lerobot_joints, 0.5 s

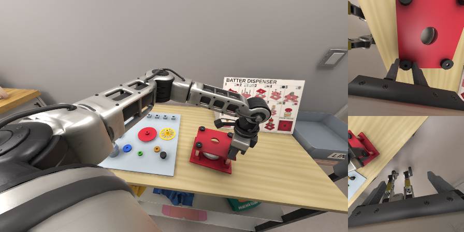R joints 117 48 -93 115 -66 98 -112, 365 -172 330, 0 0 -100, 0 -100 0, 110. L joints 86 18 -97 86 -93 81 165, 463 40 120, 0 0 -100, 99 12 0, 34. Torso joints 461. Base. Head 39 39. Camera 107 54 526, 60 49 -63, 63 -78 0
{"right_j1.pos": 117.0, "right_j2.pos": 47.8, "right_j3.pos": -93.1, "right_j4.pos": 114.7, "right_j5.pos": -66.3, "right_j6.pos": 97.7, "right_j7.pos": -112.0, "right_grip.pos": 100, "left_j1.pos": 86.3, "left_j2.pos": 18.4, "left_j3.pos": -97.4, "left_j4.pos": 86.1, "left_j5.pos": -93.2, "left_j6.pos": 81.0, "left_j7.pos": 165.1, "left_grip.pos": 31, "t1.pos": 461.4, "forward.pos": 0.0, "left.pos": 0.0, "turn_left.pos": 0.0, "pan.pos": 38.8, "tilt.pos": 39.1}

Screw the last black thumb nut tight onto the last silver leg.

{"right_j1.pos": 117.0, "right_j2.pos": 47.8, "right_j3.pos": -93.1, "right_j4.pos": 114.7, "right_j5.pos": -66.3, "right_j6.pos": 97.6, "right_j7.pos": -112.0, "right_grip.pos": 100, "left_j1.pos": 86.2, "left_j2.pos": 18.4, "left_j3.pos": -97.3, "left_j4.pos": 86.1, "left_j5.pos": -93.3, "left_j6.pos": 81.1, "left_j7.pos": 167.5, "left_grip.pos": 14, "t1.pos": 461.5, "forward.pos": 0.0, "left.pos": 0.0, "turn_left.pos": 0.0, "pan.pos": 38.8, "tilt.pos": 39.1}
